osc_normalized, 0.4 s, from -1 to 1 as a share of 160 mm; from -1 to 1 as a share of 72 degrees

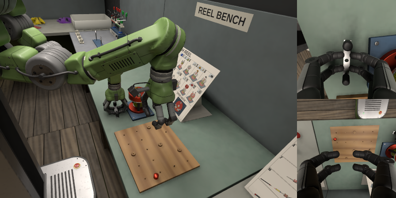R 448 -399 216, 0 0 -100, 0 100 0, 29, tips 18 -23 131, 18 22 130, -18 22 131, -18 -22 131. L 409 -60 0, 0 0 -100, 99 -14 0, 10, tips 18 14 130, 18 -13 130, -18 -13 131, -18 13 131. Base. Camera 229 -758 588, 38 73 -57, 90 -43 6

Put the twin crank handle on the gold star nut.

[0.000, 0.000, 0.000, 0.000, 0.000, 0.000, 0.55, 0.000, 0.000, 0.000, 0.000, 0.000, 0.000, 0.000, 0.000, 0.000, 0.000, 0.000, 0.000, -0.001, 0.003, 0.315, 0.000, 0.000, 0.000, 1.00, 0.000, -0.008, -0.006, 0.000, 0.016, -0.013, 0.000, 0.012, -0.009, 0.000, -0.016, -0.008, 0.000, 0.000, 0.000]
